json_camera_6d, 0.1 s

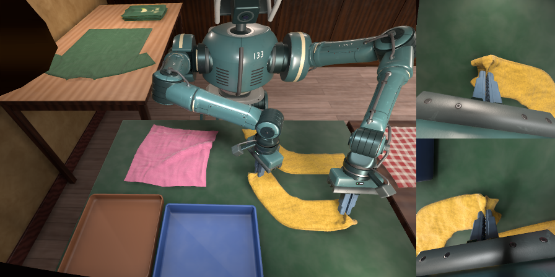R 164 106 721, 4 69 72, -47 -63 62, 3. L 378 196 625, 1 89 45, -100 -2 8, 4. Base. Camera 1448, -3 -69 -73
{"right": {"position": [0.164, 0.106, 0.721], "rotation": [-0.883, 0.362, -0.300, -0.468, -0.628, 0.621], "gripper": 0.003}, "left": {"position": [0.378, 0.196, 0.625], "rotation": [-0.085, 0.445, -0.891, -0.996, -0.025, 0.083], "gripper": 0.004}, "base": [0.000, 0.000, 0.000]}

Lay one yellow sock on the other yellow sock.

{"right": {"position": [0.166, 0.095, 0.720], "rotation": [-0.882, 0.362, -0.301, -0.470, -0.628, 0.621], "gripper": 0.001}, "left": {"position": [0.381, 0.186, 0.625], "rotation": [-0.085, 0.446, -0.891, -0.996, -0.025, 0.083], "gripper": 0.006}, "base": [0.000, 0.000, 0.000]}
